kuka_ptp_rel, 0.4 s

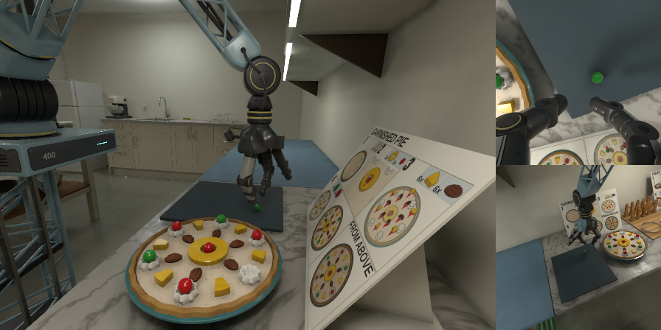R joints 18 37 17 104 -13 41 -53, 721 -52 91, 1 2 -100, 52 85 3, 28, tips 0 -27 176, 30 125 157, 0 24 178, -30 125 157. Torso joints 521. Camera 714 -603 305, -4 97 -25, 100 5 3

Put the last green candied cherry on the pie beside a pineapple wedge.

PTP_REL {A1 -3.20, A2 1.75, A3 -0.28, A4 0.62, A5 -0.83, A6 -2.49, A7 2.67}
GRIP(27.9)
